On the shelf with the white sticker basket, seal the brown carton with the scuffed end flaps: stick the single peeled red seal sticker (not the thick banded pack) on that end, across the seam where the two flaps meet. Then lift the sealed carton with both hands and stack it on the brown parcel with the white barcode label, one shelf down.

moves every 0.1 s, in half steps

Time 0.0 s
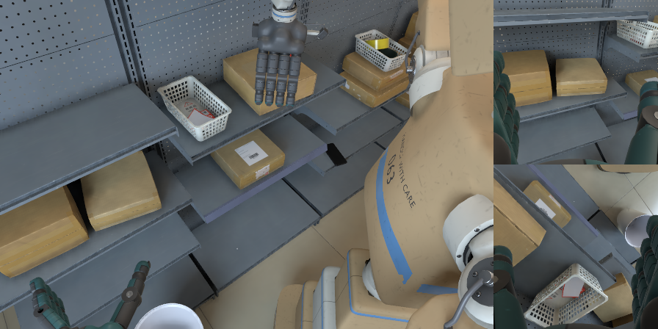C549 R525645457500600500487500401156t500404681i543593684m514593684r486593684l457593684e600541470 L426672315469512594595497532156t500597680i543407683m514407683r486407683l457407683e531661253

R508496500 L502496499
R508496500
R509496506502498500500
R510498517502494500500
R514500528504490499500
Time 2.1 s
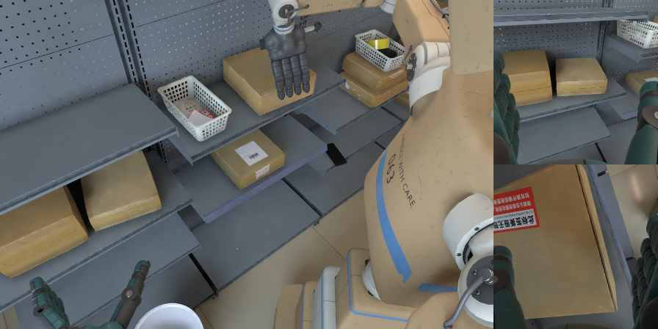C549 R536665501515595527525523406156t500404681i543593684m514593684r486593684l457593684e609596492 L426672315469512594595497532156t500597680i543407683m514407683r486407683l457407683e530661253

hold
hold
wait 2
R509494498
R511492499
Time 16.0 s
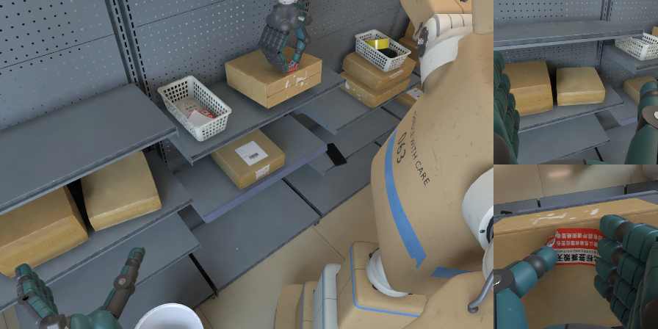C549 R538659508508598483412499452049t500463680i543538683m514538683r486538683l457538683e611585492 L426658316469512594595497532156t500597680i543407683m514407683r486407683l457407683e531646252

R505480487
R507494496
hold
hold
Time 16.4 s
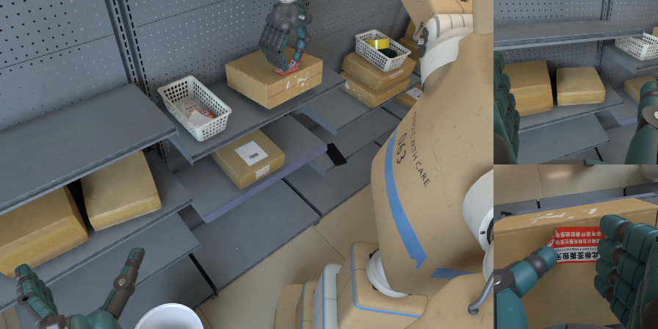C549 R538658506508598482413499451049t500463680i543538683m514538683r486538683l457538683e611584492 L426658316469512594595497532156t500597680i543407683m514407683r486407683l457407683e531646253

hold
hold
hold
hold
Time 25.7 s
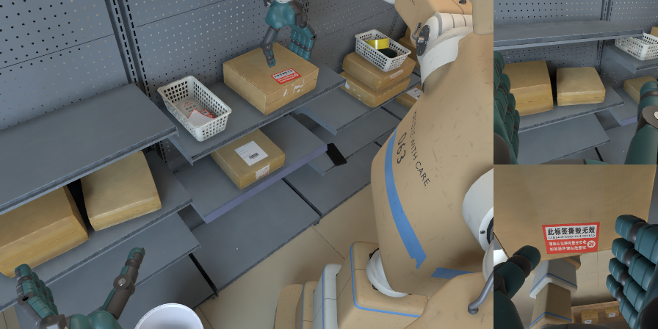C549 R537658512513599493586492550089t500441681i543556684m514556684r486556684l457556684e608590492 L426658316469512594595497532156t500597680i543407683m514407683r486407683l457407683e531646253

hold
R511526488508498510500
R515556481512496517500
R517556480510496517500
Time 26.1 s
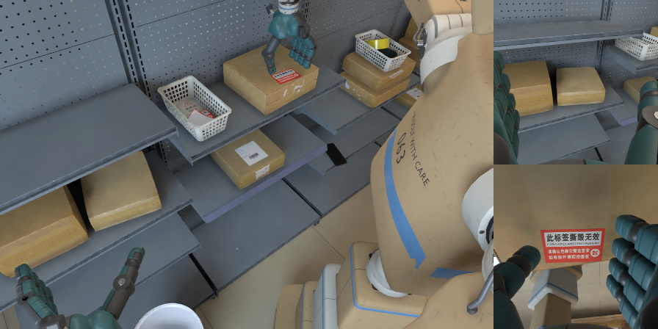C549 R538665510507600498586495551089t500441681i543556684m514556684r486556684l457556684e613584491 L426658316469512594595497532156t500597680i543407683m514407683r486407683l457407683e531646253

R512538484507498514500
R507526489
R503518495501500502500
hold
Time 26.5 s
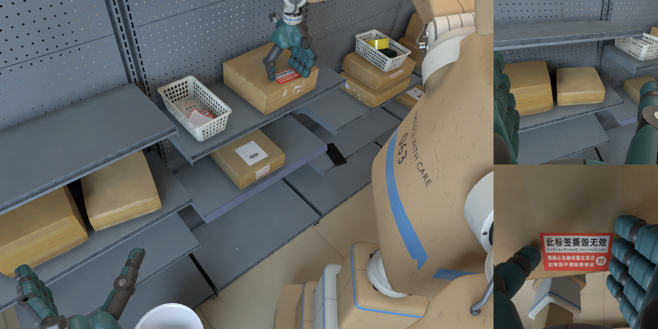C549 R538671508500600500585500552088t500442680i543556684m514556684r486556684l457556684e616582491 L426658315469512594595497532156t500597680i543407683m514407683r486407683l457407683e530646253

R508506500t500498500
hold
hold
Rt500506500i500495500m500495500r500495500l500495500
Rt500511500i500489500m500489500r500489500l500489500
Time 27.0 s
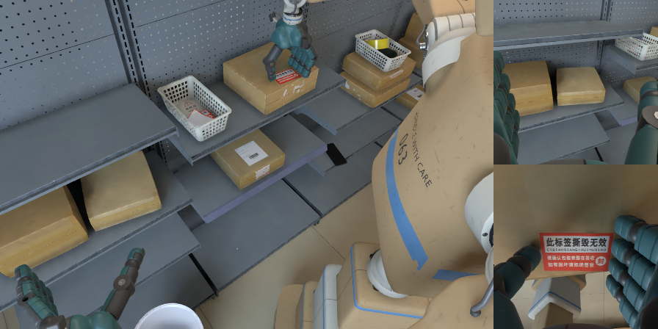C549 R538671508500600500585500552086t500442680i543554684m514554684r486554684l457554684e616583491 L426658315469512594595497532156t500597680i543407683m514407683r486407683l457407683e530646253

Rt500512500i500488500m500488500r500488500l500488500
R509506498t500512500i500488500m500488500r500488500l500488500
Rt500512500i500488500m500488500r500488500l500488500
Rt500512500i500488500m500488500r500488500l500488500
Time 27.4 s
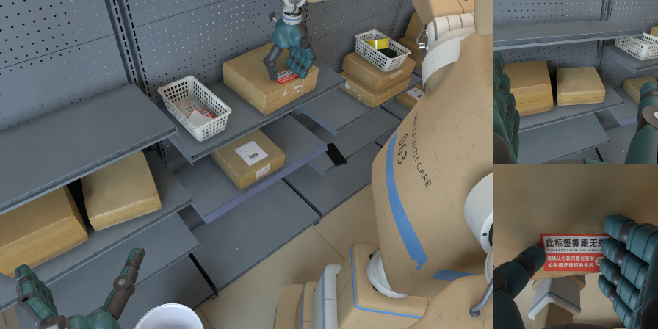C549 R538671509501600501585499552067t500450680i543543684m514543684r486543684l457543684e616582491 L426658315469512594595497532156t500597680i543407683m514407683r486407683l457407683e530646253

Rt500512501i500488500m500501500r500501500l500488500
Rt500512500i500487499l500487499
Rt500512500i500486499l500486499
Rt500512500i500486499l500486499 L500498498
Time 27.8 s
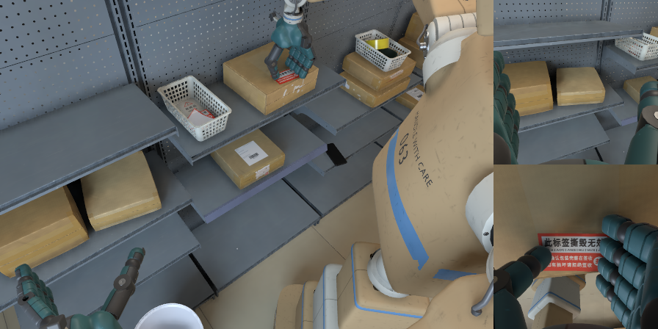C549 R538671509500600501585499552059t500456681i543541684m514541684r486541684l457541684e616582491 L426658315469512594595497532156t500597680i543407683m514407683r486407683l457407683e530646253

R505508495t500501500
hold
Rt500499500
hold
Rt500505499i500496499m500496499r500496499l500496499
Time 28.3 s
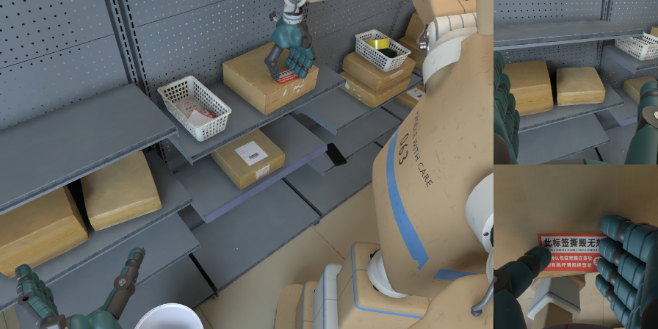C549 R538671509501600501585499552059t500455680i543540684m514540684r486540684l457540684e616583491 L426658315469512594595497532156t500597680i543407683m514407683r486407683l457407683e530646253

Rt500514497i500493498m500493498r500493498l500493498
Rt500522495i500489497m500489497r500489497l500489497
Rt500524494i500488497m500488497r500488497l500488497
hold
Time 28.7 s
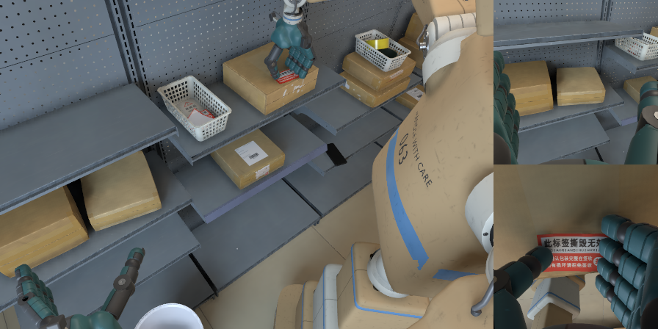C549 R538671509501600501585499552057t500457679i543540684m514540684r486540684l457540684e616583491 L426658315469512594595497532156t500597680i543407683m514407683r486407683l457407683e530646253

hold
R505504495503500495500t500520496i500489498m500489498r500489498l500489498
R503500495507500489500t500516498i500491499m500491499r500491499l500491499
R504498493508500485500t500513498i500493499m500493499r500493499l500493499
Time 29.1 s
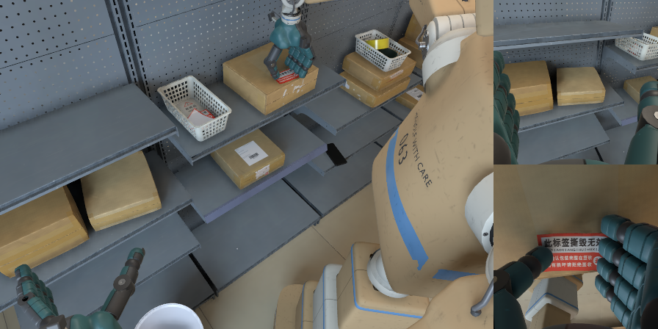C549 R538671509504600503585495552056t500457679i543539684m514539684r486539684l457539684e615587491 L426658315469512594595497532156t500597680i543407683m514407683r486407683l457407683e530646253

R502496492510500484500t500510499i500494499m500495499r500494499l500494499
R502496492510500484500t500508499i500496499r500496499l500496499
R504496493510500484500t500504500i500498500m500498500r500498500l500498500
R503496495511500482500t500501500i500501500m500501500r500501500l500500501
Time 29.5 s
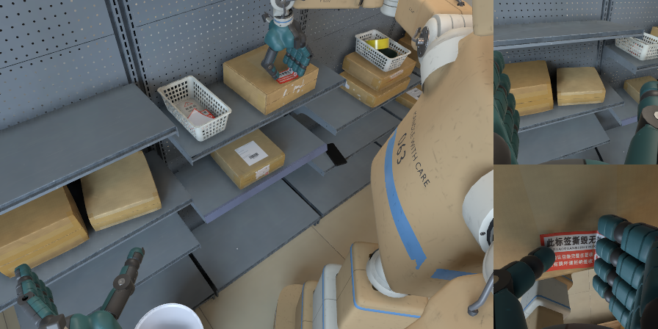C549 R537669508515598510584482551049t500461679i543536683m514536683r486536683l457536683e610600490 L426658316469512594595497532156t500597680i543407683m514407683r486407683l457407683e531646253

R503496495511500480500t500499500l500501500
R503496495511500482500t500498501
R505496495511500482500l500502500
R507496496t500497501i500502500m500502500r500502500
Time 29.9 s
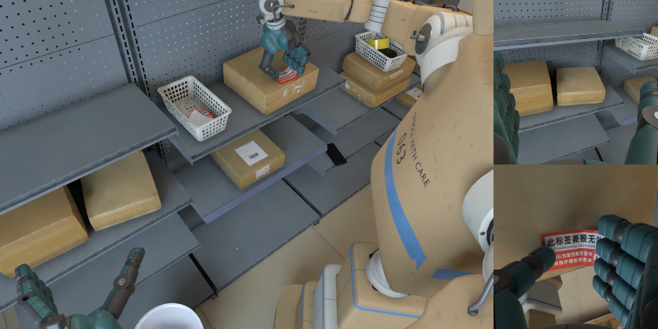C549 R536668507525595516581470550049t500461679i543536683m514536683r486536683l457536683e602612488 L426658316469512594595497532156t500597680i543407683m514407683r486407683l457407683e531646253

Rt500496501
hold
hold
hold
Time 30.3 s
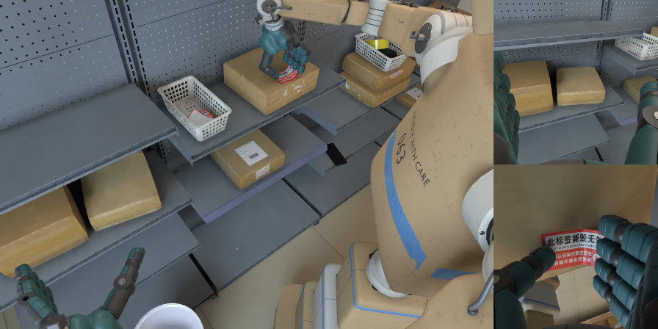C549 R536668507527595517581468549050t500461679i543537683m514537683r486537683l457537683e601613487 L426658316469512594595497532156t500597680i543407683m514407683r486407683l457407683e531647253

R509500498t500496501i500502500m500502500r500502500l500502500
R509500498503500497500i500503501m500503501r500503501l500503501
R510500500t500496501
Ri500502500m500502500r500502500l500502500
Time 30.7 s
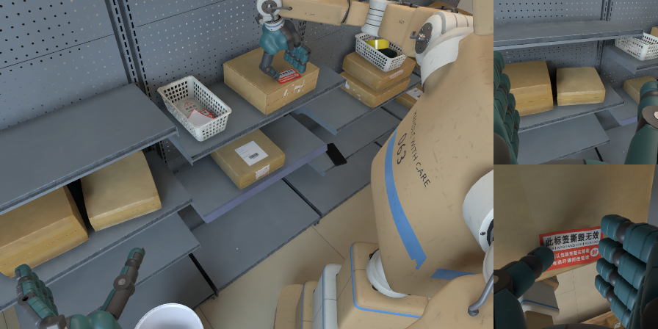C549 R536668507527594518581467549055t500459680i543540684m514540684r486540684l457540684e601613487 L426658315469512594595497532156t500597680i543407683m514407683r486407683l457407683e531646253

Rt500496501
hold
Rt500496501
Rt500494501i500502500m500502500r500502500l500502500
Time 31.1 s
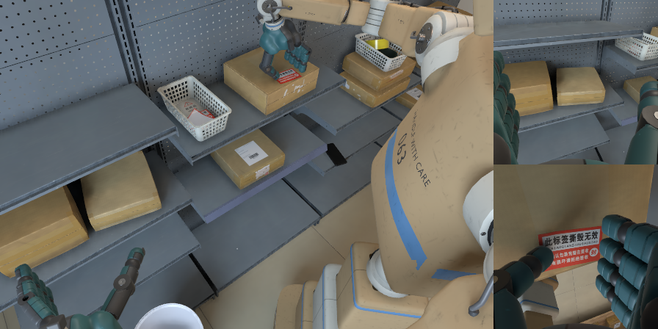C549 R536668507527595518581467549056t500458680i543540683m514540683r486540683l457540683e601613487 L426658316469512594595497532156t500597680i543407683m514407683r486407683l457407683e531646253

R512504501498500501500t500492501i500503500m500503500r500503500l500503500
R516506504494502509500
R519508505492502515500t500488501i500505500m500505500r500505500l500505500
R521510507489500518500t500488501
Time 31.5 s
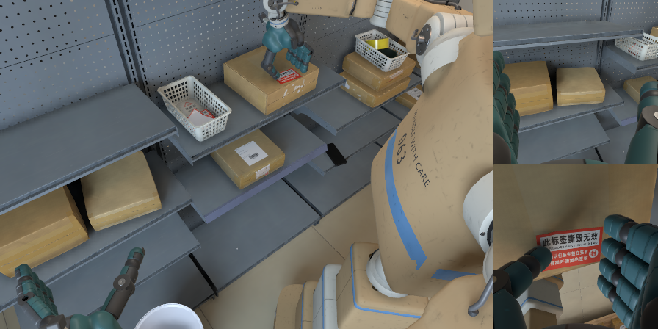C549 R538668508521597514583475550063t500455680i543544683m514544683r486544683l457544683e607604490 L426658316469512594595497531156t500597680i543407683m514407683r486407683l457407683e531646253

R517514506487500519500t500488501
R514516503487500519500t500489501
R510516500489500518500
R508514500492500515500t500490501
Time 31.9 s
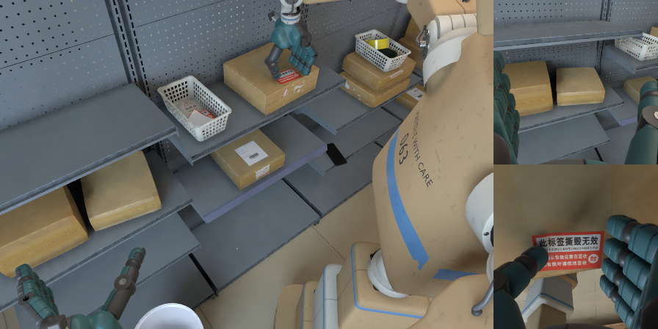C549 R540670509508600505585491552069t500452680i543546683m514546683r486546683l457546683e615586491 L427657315469512594595497532156t500597680i543407683m514407683r486407683l457407683e530646253

R507512498496502509500
R505510497499502504500t500495501i500497500m500497500r500497500l500497500
R503508495t500499500i500492500m500492500r500492500l500492500
R503506495i500488500m500488500r500488500l500488500
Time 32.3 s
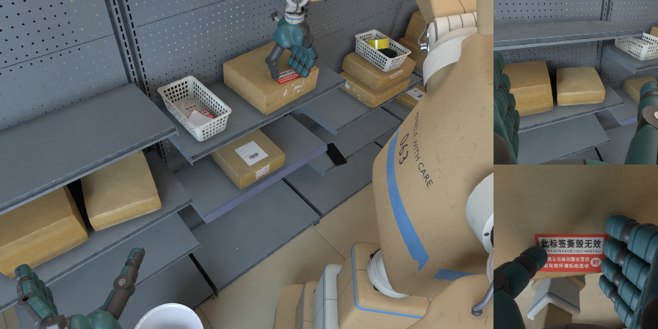C549 R539671509500600500585500552069t500450680i543545683m514545683r486545683l457545683e616580491 L426658315469512594595497532156t500597680i543407683m514407683r486407683l457407683e530646253

R502506492t500500501i500488500m500488500r500488500l500488500
R502506492t500499500i500488500m500488500r500488500l500488500
Ri500488500m500501500r500501500l500488500
R504508493500500500500i500496500m500499500r500499500l500496500
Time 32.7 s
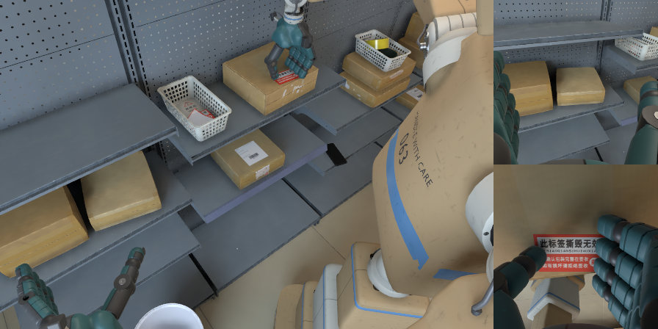C549 R539671509501600501586499552060t500449680i543535684m514535684r486536684l457535684e616582491 L426658316469512594595497532156t500597680i543407683m514407683r486407683l457407683e530646253

Rt500510500i500498499m500498499r500498499l500498499
Rt500519498i500494498m500494498r500494498l500494498
Rt500525495i500490497m500490497r500490497l500490497
hold
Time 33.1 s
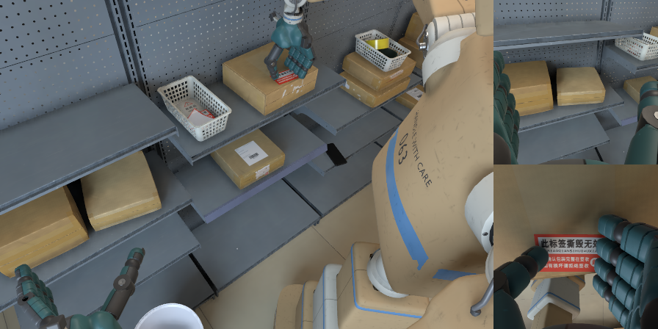C549 R539671509501600501585499552057t500453680i543536684m514536684r486536684l457536684e616582491 L426658315469512594595497532156t500597680i543407683m514407683r486407683l457407683e530646253

R505506495t500519497i500491498m500491498r500491498l500491498
R505502495t500515498i500493498m500493498r500493498l500493498
R505500495498500500500t500511499i500494499m500494499r500494499l500494499
R505498497494500500500t500509499i500495499m500495499r500495499l500495499
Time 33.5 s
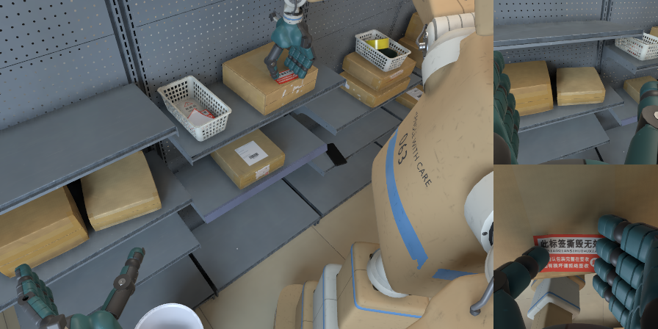C549 R538671509501600500585499552057t500453680i543536683m514536683r486536683l457536683e616582491 L426658316469512594595497532156t500597680i543407683m514407683r486407683l457407683e530646253

R507496498490500500500t500508499i500496499m500496499r500496499l500496499
R506494500488500499500t500506499
R508494500485500500500t500505500i500497500m500497500l500497500
R508492500483500502500r500498500
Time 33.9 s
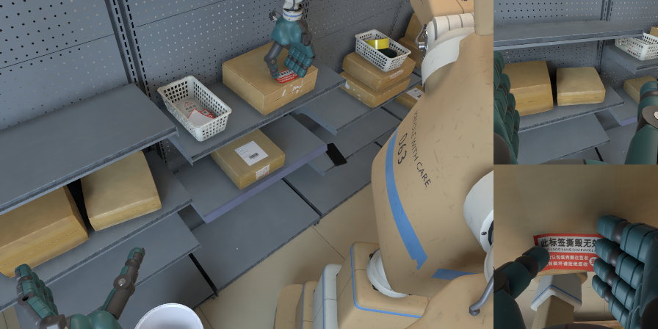C549 R538671509501600495585502552056t500453680i543535683m514535683r486535683l457535683e616583491 L426658316469512594595497532156t500597680i543407683m514407683r486407683l457407683e530646253

R508492500483500502500t500504500i500498500m500498500l500498500
R507496498487500501500
Rt500502500
hold
